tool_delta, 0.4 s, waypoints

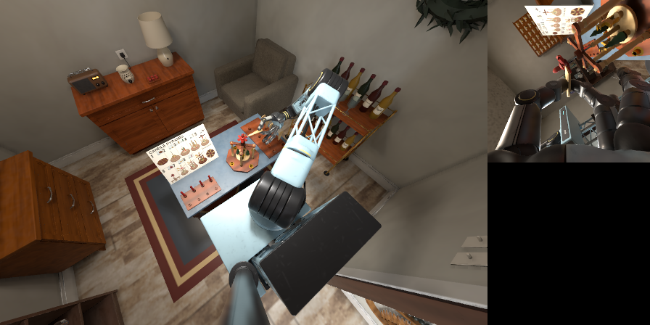R 118 863 738, -86 23 -45, 43 80 -42, 0, tips 0 -12 174, 30 95 176, 0 9 177, -30 94 176. Camera 1150, 0 87 49, 100 0 0

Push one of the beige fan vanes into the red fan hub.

R500500509501500501500t500523487i500501499m500464477r500501500
